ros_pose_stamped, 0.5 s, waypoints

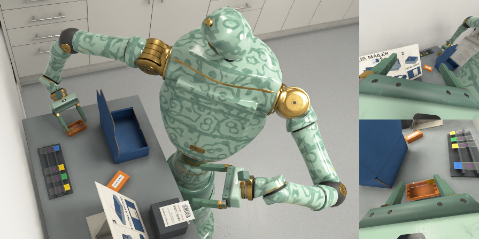R 117 -514 43, 45 72 -53, 84 -54 -2, 74. L 395 43 416, 9 -93 -35, -99 -7 -7, 110. Base. Camera 968 2 1435, -60 -7 -80, -30 94 15
right_pose: {position: {x: 0.1174, y: -0.5144, z: 0.0430}, orientation: {x: -0.769, y: -0.414, z: -0.423, w: 0.241}}
right_gripper: {position: 0.0744}
left_pose: {position: {x: 0.3947, y: 0.0432, z: 0.4159}, orientation: {x: 0.588, y: -0.574, z: 0.436, w: 0.366}}
left_gripper: {position: 0.1100}
base: {forward: 0.0000, left: 0.0000, turn_left: 0.000}

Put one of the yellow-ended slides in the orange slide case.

right_pose: {position: {x: 0.1172, y: -0.5139, z: 0.0325}, orientation: {x: -0.770, y: -0.414, z: -0.423, w: 0.240}}
right_gripper: {position: 0.0712}
left_pose: {position: {x: 0.3948, y: 0.0434, z: 0.4158}, orientation: {x: 0.588, y: -0.574, z: 0.436, w: 0.366}}
base: {forward: 0.0000, left: -0.0002, turn_left: 0.000}
